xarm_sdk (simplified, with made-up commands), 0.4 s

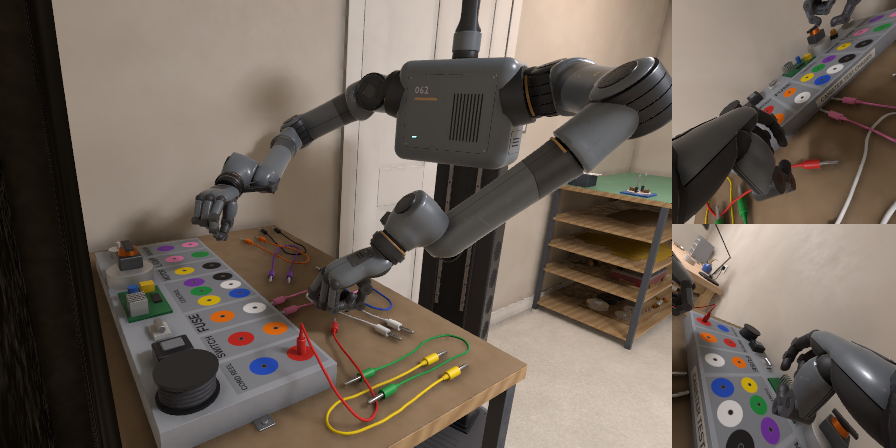R 595 -277 137, 44 24 -86, 77 39 51, 9, tips 17 28 108, 26 64 109, 6 44 75, -13 40 67. L 556 8 56, 0 -16 -99, -83 55 -9, 9, tips 17 -28 108, 25 -64 109, 6 -44 75, -13 -40 67. Base. Camera 1086 384 408, -78 -56 -28, -60 80 4
right.set_servo_cartesian([595.2, -277.3, 136.6, 149.6, -0.9, 117.4])
right.set_gripper_position(80)
right.move_thumb(17.3, 28.5, 108.0)
right.move_index(25.5, 64.2, 109.1)
right.move_middle(5.6, 43.8, 75.1)
right.move_ring(-13.1, 40.1, 67.2)
left.set_servo_cartesian([556.2, 8.2, 56.4, -174.8, -7.7, -124.6])
left.set_gripper_position(80)
left.move_thumb(17.1, -28.2, 107.7)
left.move_index(25.5, -63.9, 108.8)
left.move_middle(5.6, -43.6, 74.7)
left.move_ring(-13.1, -40.0, 66.7)
base.move(0.0, 0.0, 0.0)

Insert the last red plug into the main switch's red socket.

right.set_servo_cartesian([595.0, -277.1, 136.7, 149.6, -0.9, 117.4])
right.move_thumb(17.4, 28.4, 107.3)
right.move_index(25.4, 64.0, 109.0)
right.move_middle(5.6, 43.9, 75.2)
right.move_ring(-12.9, 39.9, 66.9)
left.set_servo_cartesian([555.6, 5.4, 48.4, -182.9, -20.7, -126.2])
left.set_gripper_position(76)
left.move_thumb(16.9, -28.6, 108.0)
left.move_index(25.7, -63.9, 108.8)
left.move_middle(5.6, -43.7, 75.0)
left.move_ring(-13.3, -40.0, 65.9)
